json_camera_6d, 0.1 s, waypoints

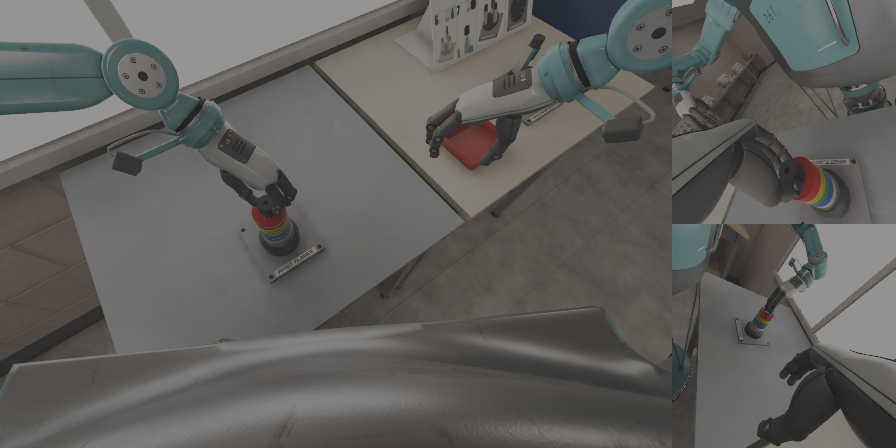R 196 -111 451, 0 45 89, -96 -24 12, 62, tips 15 8 124, 22 85 125, 4 85 125. L -116 -35 471, 0 45 89, -96 -26 13, 24, tips 16 -28 124, 21 -68 125, 3 -66 125. Base. Camera 1359, 0 -44 -90
{"right": {"position": [0.196, -0.111, 0.451], "rotation": [-0.269, 0.862, -0.430, -0.963, -0.241, 0.119], "gripper": 0.062, "thumb": [0.015, 0.008, 0.124], "index": [0.022, 0.085, 0.125], "middle": [0.004, 0.085, 0.125]}, "left": {"position": [-0.116, -0.035, 0.471], "rotation": [-0.290, 0.856, -0.428, -0.957, -0.258, 0.132], "gripper": 0.024, "thumb": [0.016, -0.028, 0.124], "index": [0.021, -0.068, 0.125], "middle": [0.003, -0.066, 0.125]}, "base": [0.000, 0.000, 0.000]}

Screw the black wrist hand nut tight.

{"right": {"position": [0.195, -0.111, 0.450], "rotation": [-0.269, 0.862, -0.430, -0.963, -0.241, 0.119], "gripper": 0.063, "thumb": [0.015, 0.008, 0.124], "index": [0.022, 0.085, 0.125], "middle": [0.004, 0.086, 0.125]}, "left": {"position": [-0.116, -0.034, 0.471], "rotation": [-0.530, 0.758, -0.380, -0.848, -0.474, 0.238], "gripper": 0.009, "thumb": [0.018, -0.049, 0.117], "index": [0.020, -0.052, 0.121], "middle": [0.004, -0.058, 0.123]}, "base": [0.000, 0.000, 0.000]}
